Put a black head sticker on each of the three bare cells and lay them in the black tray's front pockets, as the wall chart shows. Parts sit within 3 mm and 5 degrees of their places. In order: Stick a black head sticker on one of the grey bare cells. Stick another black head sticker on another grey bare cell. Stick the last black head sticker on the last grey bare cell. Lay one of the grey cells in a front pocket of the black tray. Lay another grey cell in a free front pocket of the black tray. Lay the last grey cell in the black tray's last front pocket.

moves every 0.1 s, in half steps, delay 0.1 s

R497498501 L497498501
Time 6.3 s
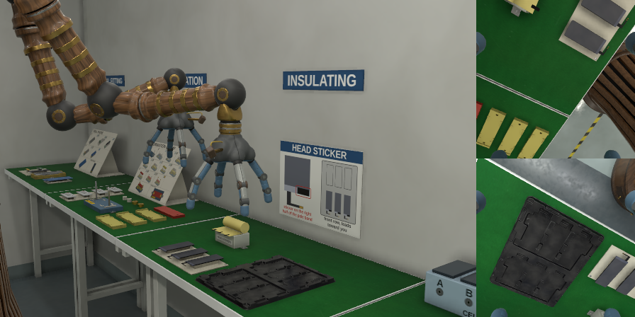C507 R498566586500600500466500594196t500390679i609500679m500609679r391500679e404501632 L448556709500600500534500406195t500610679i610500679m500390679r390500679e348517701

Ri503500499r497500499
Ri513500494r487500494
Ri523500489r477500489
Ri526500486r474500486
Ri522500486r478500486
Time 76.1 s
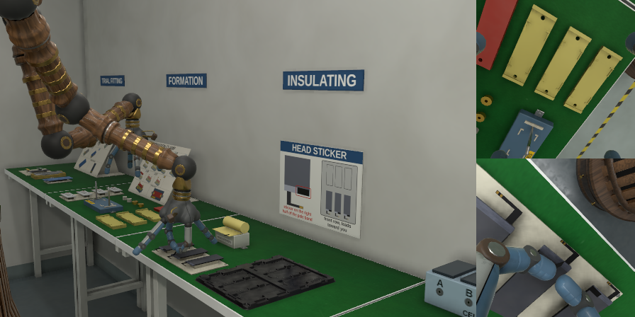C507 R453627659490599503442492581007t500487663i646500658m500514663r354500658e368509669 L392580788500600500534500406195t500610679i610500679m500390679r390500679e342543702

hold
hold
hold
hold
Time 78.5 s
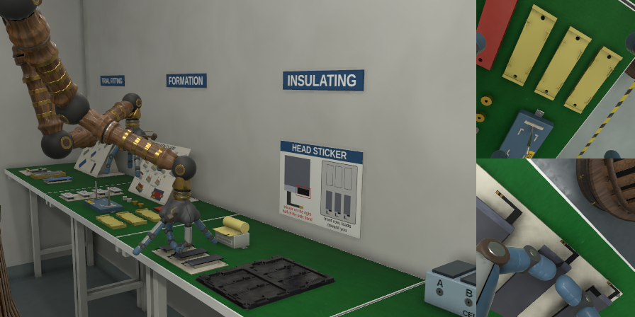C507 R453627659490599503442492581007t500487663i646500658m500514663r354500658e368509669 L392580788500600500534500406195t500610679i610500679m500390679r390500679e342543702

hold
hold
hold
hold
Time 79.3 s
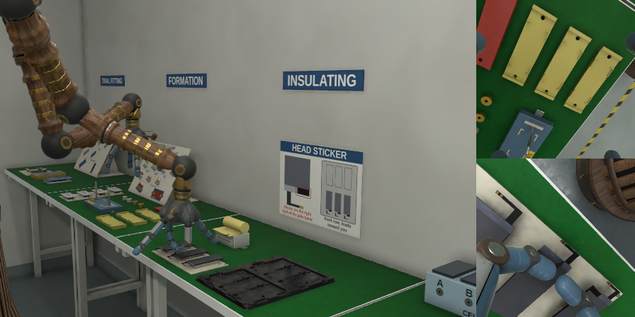C507 R453627659490599503442492581007t500487663i646500658m500514663r354500658e368509669 L392580788500600500534500406195t500610679i610500679m500390679r390500679e342543702

hold
hold
hold
hold
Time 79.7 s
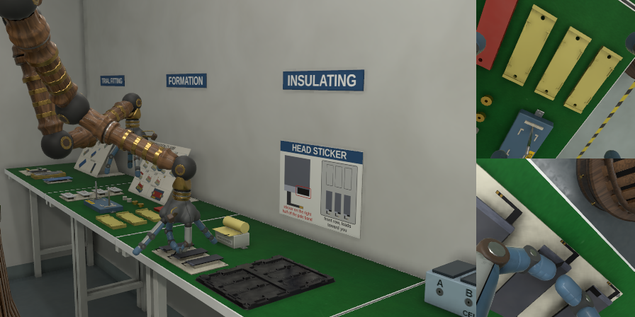C507 R453627659490599503442492581007t500487663i646500658m500514663r354500658e368509669 L392580788500600500534500406195t500610679i610500679m500390679r390500679e342543702

hold
hold
hold
hold
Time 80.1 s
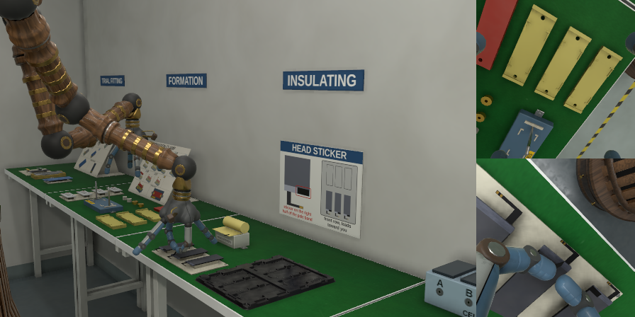C507 R453627659490599503442492581007t500487663i646500658m500514663r354500658e368509669 L392580788500600500534500406195t500610679i610500679m500390679r390500679e342543702

hold
hold
hold
hold
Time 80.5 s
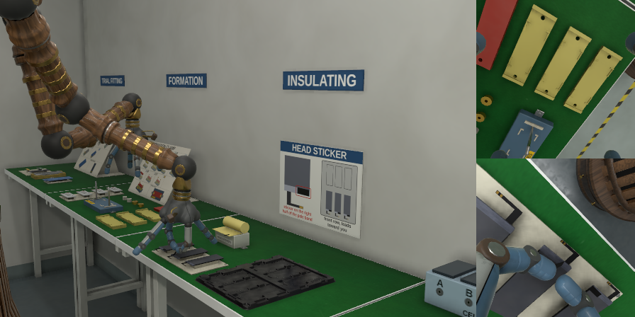C507 R453627659490599503442492581007t500487663i646500658m500514663r354500658e368509669 L392580788500600500534500406195t500610679i610500679m500390679r390500679e342543702

hold
hold
hold
hold
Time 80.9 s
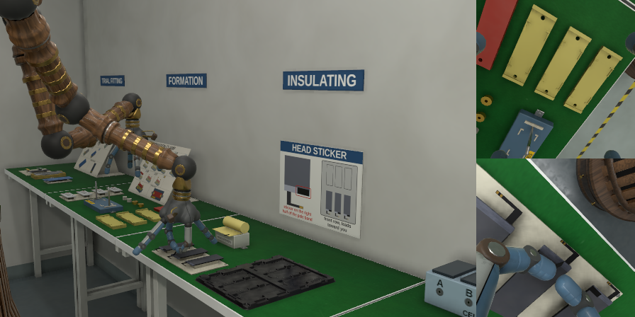C507 R453627659490599503442492581007t500487663i646500658m500514663r354500658e368509669 L392580788500600500534500406195t500610679i610500679m500390679r390500679e342543702

hold
hold
hold
hold
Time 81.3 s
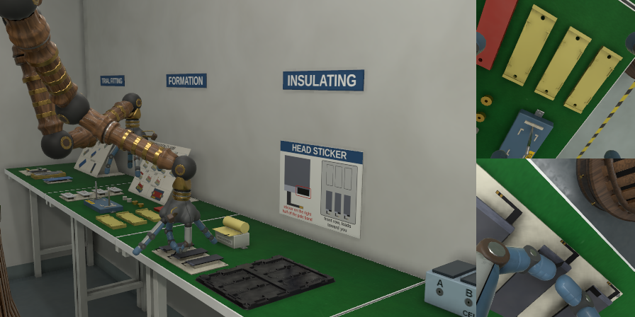C507 R453627659490599503442492581007t500487663i646500658m500514663r354500658e368509669 L392580788500600500534500406195t500610679i610500679m500390679r390500679e342543702

hold
hold
hold
hold
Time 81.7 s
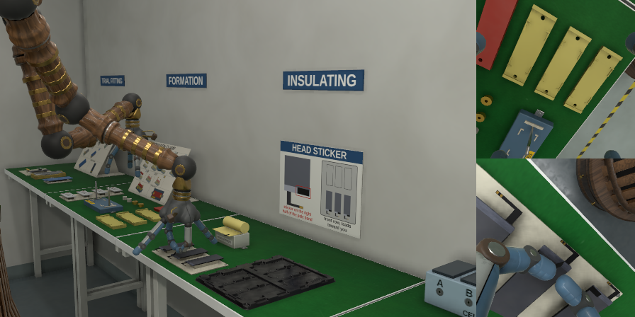C507 R453627659490599503442492581007t500487663i646500658m500514663r354500658e368509669 L392580788500600500534500406195t500610679i610500679m500390679r390500679e342543702

R501504494503502499500
R505508489503502497500
R506508485504500495500
R506506487
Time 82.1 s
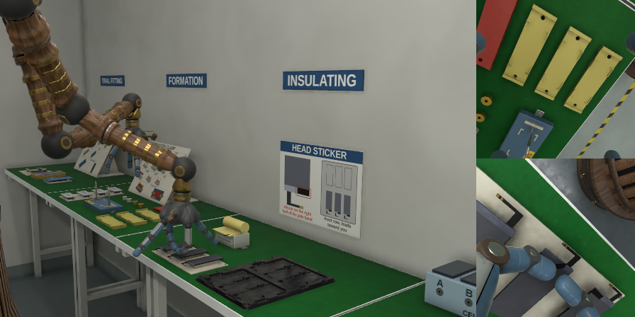C507 R454628658491600504442491581007t500487663i646500658m500514663r354500658e368510668 L392580788500600500534500406195t500610679i610500679m500390679r390500679e342543702

R506504487502500496500
R505504489500500496500
R502504490500500496500
R500504489501500494500
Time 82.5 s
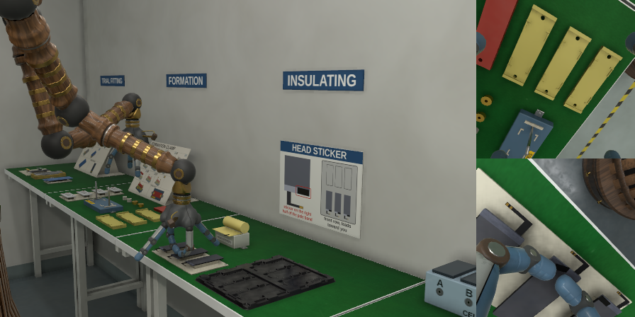C507 R455629656494600505442492581007t500487663i646500658m500514663r354500658e367511666 L392580787500600500534500406195t500610679i610500679m500390679r390500679e342543702

R500502491500500496500
hold
hold
hold
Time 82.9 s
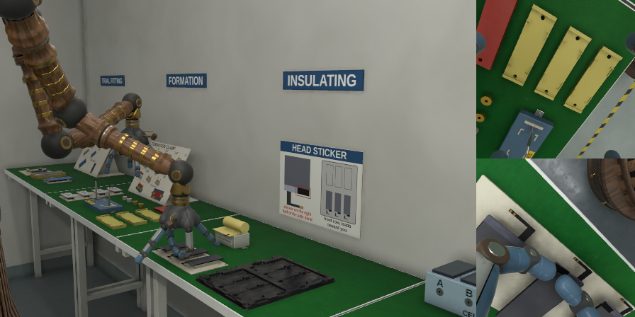C507 R455630655496600505442494581007t500487663i646500658m500514663r354500658e366512666 L392580787500600500534500406195t500610679i610500679m500390679r390500679e342543702

hold
R498498499
hold
R498500499
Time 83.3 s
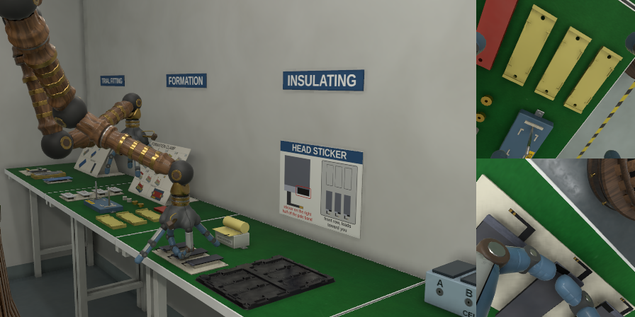C507 R455630655496600505442494581007t500487663i646500658m500514663r354500658e366512666 L392580788500600500534500406195t500610679i610500679m500390679r390500679e342543702

hold
hold
hold
R502498496
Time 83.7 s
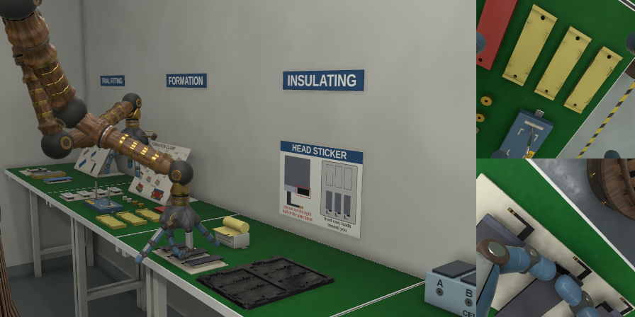C507 R455630655496600505442494581007t500487663i646500658m500514663r354500658e366512666 L392580788500600500534500406195t500610679i610500679m500390679r390500679e342543702

hold
hold
hold
hold
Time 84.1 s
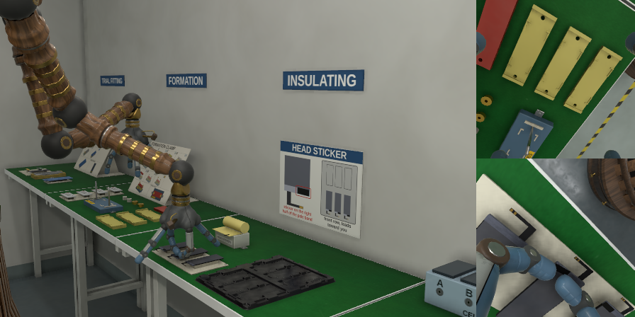C507 R455630655496600505442494581007t500487663i646500658m500514663r354500658e367512666 L392580787500600500534500406195t500610679i610500679m500390679r390500679e342543702

hold
hold
hold
hold
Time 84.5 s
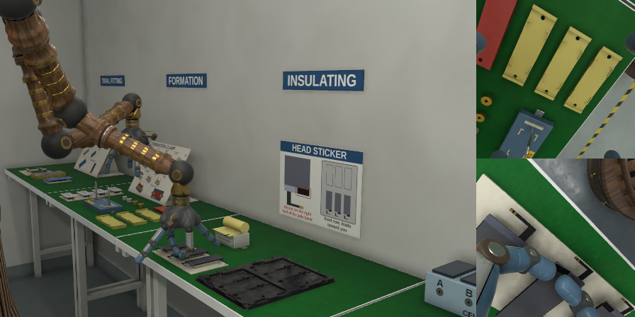C507 R455630655496600505442494581007t500487663i646500658m500514663r354500658e366512666 L392580788500600500534500406195t500610679i610500679m500390679r390500679e342543702

hold
hold
hold
hold
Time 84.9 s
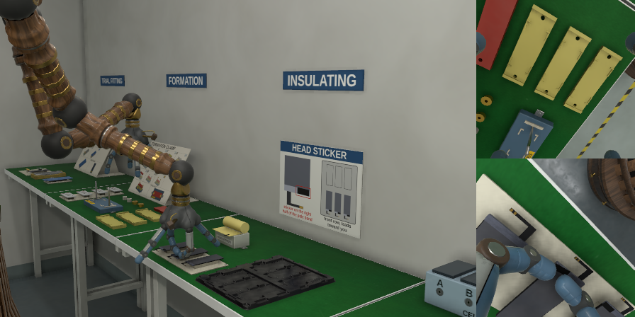C507 R455630655496600505442494581007t500487663i646500658m500514663r354500658e366512666 L392580788500600500534500406195t500610679i610500679m500390679r390500679e342543702

hold
hold
R497500497
hold
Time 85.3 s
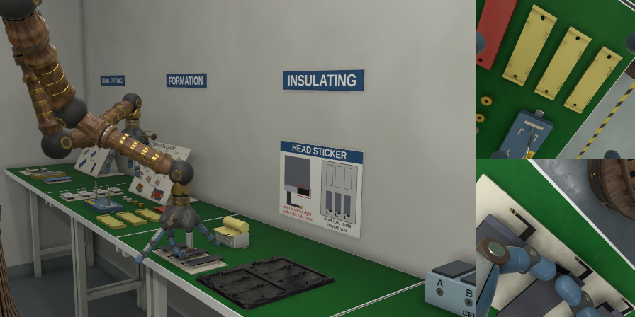C507 R455630655496600505442494581007t500487663i646500658m500514663r354500658e366512666 L392580788500600500534500406195t500610679i610500679m500390679r390500679e342543702

R497500497
hold
R499500497
hold
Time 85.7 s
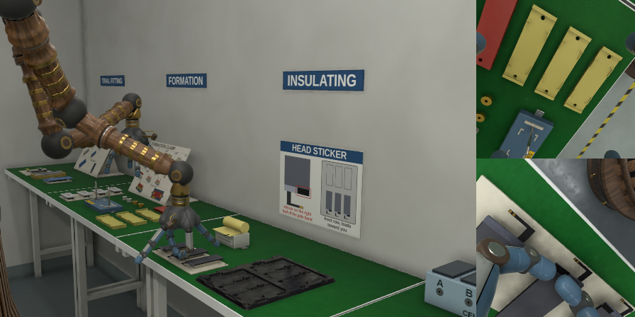C507 R455630655496600505442494581007t500487663i646500658m500514663r354500658e366512666 L392580787500600500534500406195t500610679i610500679m500390679r390500679e342543702

hold
hold
hold
hold
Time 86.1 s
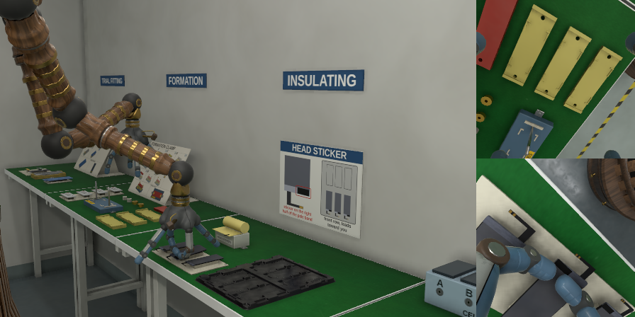C507 R455630655496600505442494581007t500487663i646500658m500513662r354500658e366512666 L392580787500600500534500406195t500610679i610500679m500390679r390500679e342543702

hold
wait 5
R499494497t500498500m500501500
R499488497
R498482499t500499500
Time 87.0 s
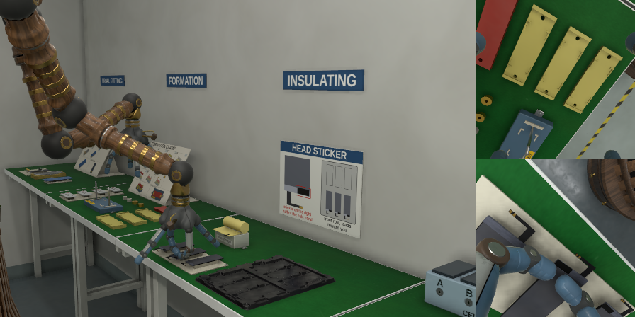C507 R455630654496600505442494581008t500486663i646500658m500514662r354500658e366512666 L392580787500600500534500406195t500610679i610500679m500390679r390500679e342543702

R498482499
R499488497
hold
hold
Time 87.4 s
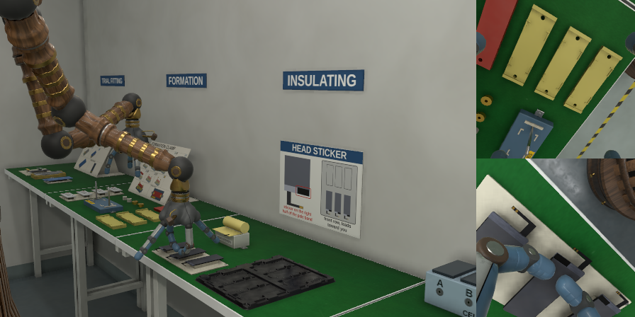C507 R455627655496600505442494581009t500485663i646500658m500514663r354500658e365511667 L392580788500600500534500406195t500610679i610500679m500390679r390500679e342543702

hold
hold
R499494497500506500500e509490510
R499488497502514501500
R502484501504524502500
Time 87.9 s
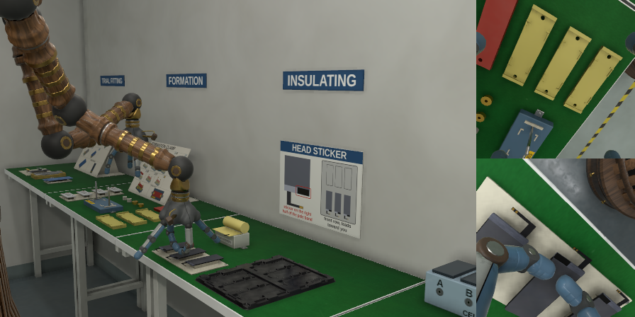C507 R455626655496600505446493584009t500485663i646500658m500514663r354500658e366509669 L392580787500600500534500406195t500610679i610500679m500390679r390500679e342543702

R505482504504532502500
R510484507504536502500
R514488508504536502500e530472520
R517492512504536502500e533470519
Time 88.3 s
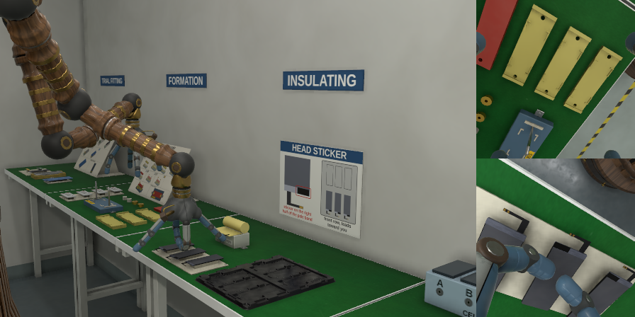C507 R457623656497600509470490595009t500485663i646500658m500514663r354500658e370504673 L392580787500600500534500406195t500610679i610500679m500390679r390500679e342543702

R517492516504536502500
R518492514504536502500
R518492514504536502500
R516494514504536502500
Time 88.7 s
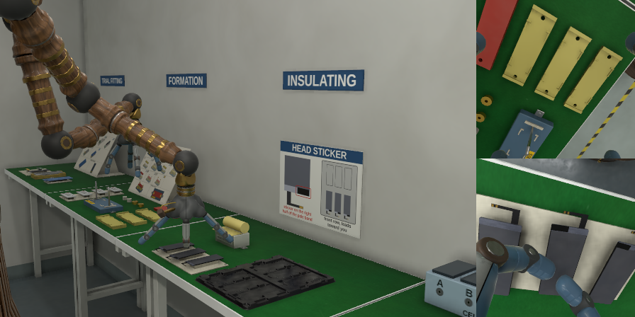C507 R462621660498599513497487599009t500485663i646500658m500514663r354500658e376499676 L392580788500600500534500406195t500610679i610500679m500390679r390500679e342543702

R518494514504536502500e532472512
R518494514504536502500e535472511
R520494515504536502500e531476509
R522496519504536500500e527480508
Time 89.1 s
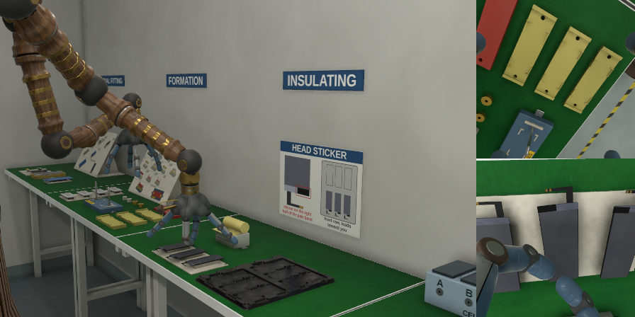C507 R466621664501599515525485596009t500485663i646500658m500514663r354500658e382493678 L392580788500600500534500406195t500610679i610500679m500390679r390500679e342543702

R529494524503536497500e525478507
R530496526503536497500e524478506
R530498526503536497500e524480504
R528498526503536497500e523482503
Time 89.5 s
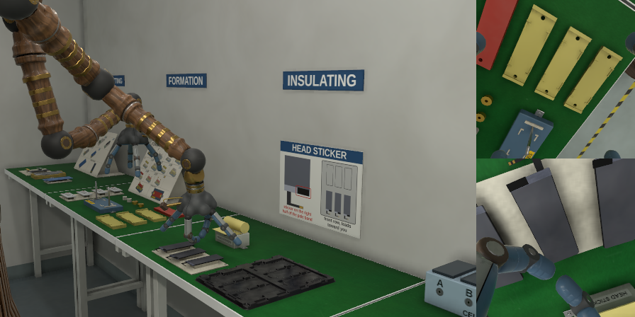C507 R473620670507598517550482585009t500485663i646500658m500514663r354500658e387488680 L392580788500600500534500406195t500610679i610500679m500390679r390500679e342543702

R530498526504536495500e523482503
R530498526504536495500
R530498526504536495500
R530498526503536497500
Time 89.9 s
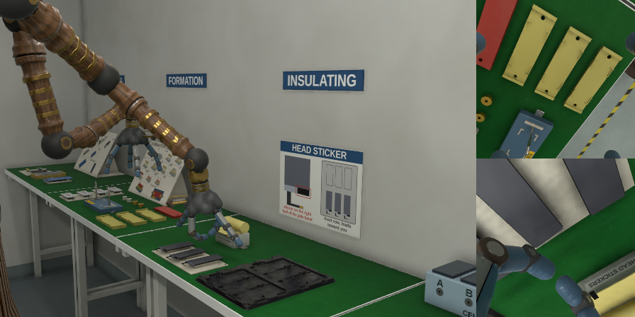C507 R480620676514598517571478567009t500485663i646500658m500514663r354500658e391485681 L392580788500600500534500406195t500610679i610500679m500390679r390500679e342543702

R530498526503536497500
R532498527504536495500e509504495
R530500526504536495500e505510493
R528500526503534497500
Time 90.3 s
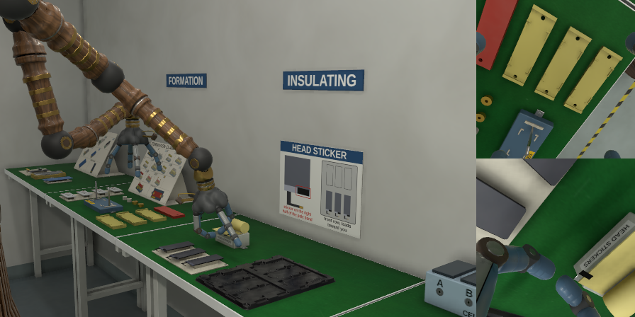C507 R487620683521597515586475544009t500485663i646500658m500514663r354500658e394484680 L392580788500600500534500406195t500610679i610500679m500390679r390500679e342543702

R527498523503532497500
R519500517503524497500
R512504512502514496500e502514490
R509510504501506498500e498526484
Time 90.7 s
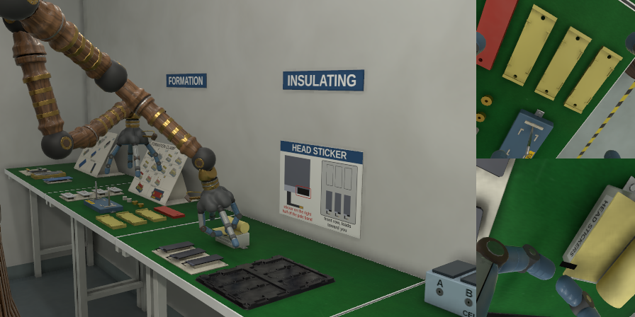C507 R492621687525596512592473527009t500485663i646500658m500514663r354500658e396484679 L393580788500600500534500406195t500610679i610500679m500390679r390500679e342543702

R504514502e501528483
Re503518488
hold
hold
